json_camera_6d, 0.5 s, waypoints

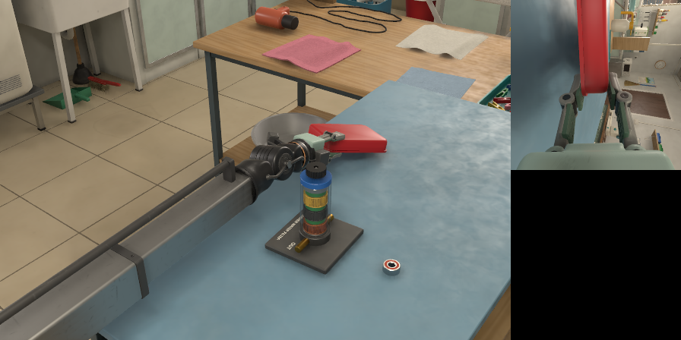R 184 -58 1417, 66 -19 73, 14 -92 -36, 29. Base. Camera 788, -4 -84 -54
{"arm": {"position": [0.184, -0.058, 1.417], "rotation": [-0.738, -0.342, 0.581, 0.141, -0.921, -0.363], "gripper": 0.029}, "base": [0.000, 0.000, 0.000]}

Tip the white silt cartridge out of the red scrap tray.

{"arm": {"position": [0.128, -0.022, 1.366], "rotation": [-0.738, -0.342, 0.581, 0.140, -0.921, -0.364], "gripper": 0.019}, "base": [0.000, 0.000, 0.000]}
